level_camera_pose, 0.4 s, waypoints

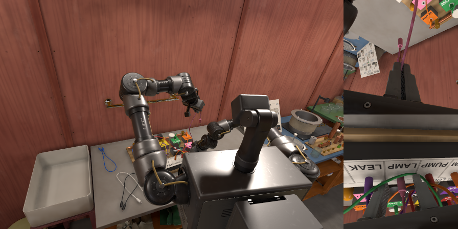R 177 844 938, -40 82 41, -71 0 -70, 40. L 183 537 960, 37 77 52, -82 0 58, 3. Camera 922, 4 51 86, 100 -7 0
R544711484460582541429500430040 L546634490537577552418500558003

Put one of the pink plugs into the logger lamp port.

R546702482460582540429500429046 L543636491544573552423500564000
